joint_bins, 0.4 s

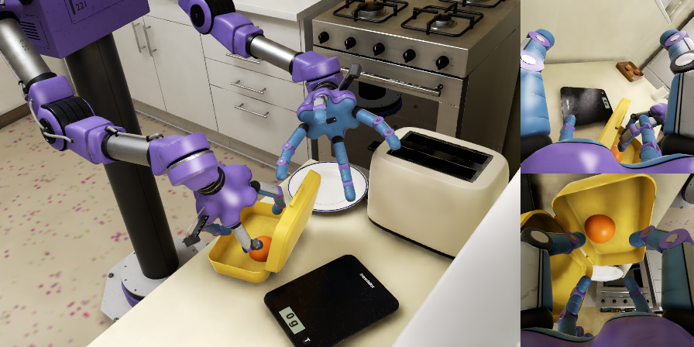R joints 42 12 60 82 -126 -87, 711 -260 100, 4 47 -88, -66 68 33, 98, tips 0 -59 179, 59 0 179, 0 58 179, -58 0 179. L joints 56 -16 28 87 -50 90, 873 -174 250, 53 -84 -15, -13 -26 96, 195, tips 0 110 179, 110 0 179, 0 -110 179, -110 0 179. Camera 1239 -896 832, -49 64 -60, 84 54 -11

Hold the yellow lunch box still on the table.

125 130 135 134 123 134 145 128 119 128 137 128 128 128 137 128 119 128 128 127 128 129 127 128 129 255 128 128 128 128 128 128 128 128 128 128 128 128
